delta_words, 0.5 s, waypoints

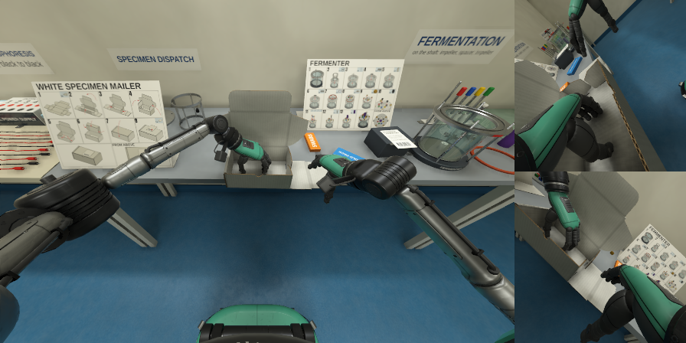R 187 401 331, -4 98 18, -19 -18 96, 96, tips 15 -13 123, 21 106 124, 4 106 125, -12 107 122, -28 104 102. L -13 459 433, 1 100 7, -100 1 -7, 58, tips 15 -11 124, 21 -84 125, 4 -84 126, -12 -85 122, -27 -84 111. Base. Head 0 40. Camera 1297, 0 73 68, 100 0 0

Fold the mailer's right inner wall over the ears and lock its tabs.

R right 47 down 48 near 37 tipaway 21 tipleft 4t500500500i500499500m500501500l500500500 L left 2 down 12 tipright 1 open 1t500501500i500501501m500500500r500500500l500496499
